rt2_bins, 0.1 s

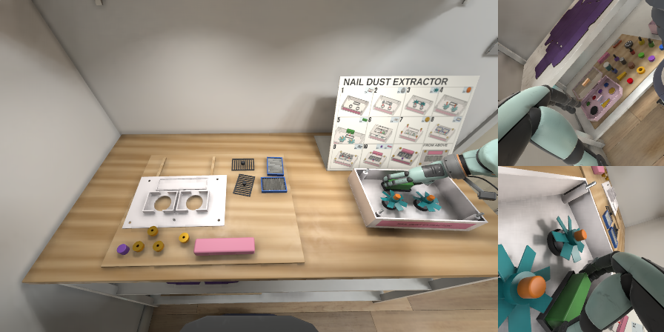R 517 -472 834, 34 0 -94, 4 100 1, 71, tips 10 -2 104, 17 81 105, 3 81 105. L 70 331 469, 0 0 -100, -100 0 0, 81, tips 13 10 103, 18 -89 104, 3 -89 105. Base. Head 0 38. Camera 175 -1 1309, 66 0 -75, 0 -100 0

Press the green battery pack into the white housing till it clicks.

0 128 128 133 128 128 128 14 129 125 128 128 131 128 128 131 128 128 128 128 128 128 128 0 128 128 128 128 128 128 128 128 128 128 128 128 128 128
